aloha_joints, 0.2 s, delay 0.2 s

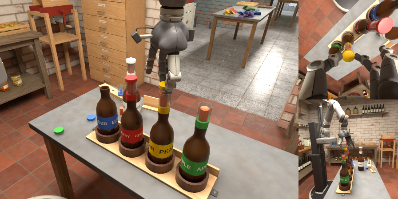R joints 32 32 -17 100 -3 59 -121, 458 -391 338, 1 1 -100, 63 77 2, 32, tips 0 -28 175, 30 99 175, 0 27 177, -30 94 176. Torso joints 876. Camera -15 -685 612, 68 51 -52, 61 -79 3
[0.555, 0.560, -0.298, 1.738, -0.047, 1.024, -2.114, 0.21, 0.000, -0.028, 0.175, 0.030, 0.099, 0.175, 0.000, 0.027, 0.177, -0.030, 0.094, 0.176, 0.876]

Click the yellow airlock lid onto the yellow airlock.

[0.542, 0.588, -0.316, 1.748, -0.006, 0.986, -2.126, 0.11, 0.000, 0.003, 0.161, 0.030, 0.099, 0.175, 0.000, -0.020, 0.152, -0.030, 0.094, 0.176, 0.877]
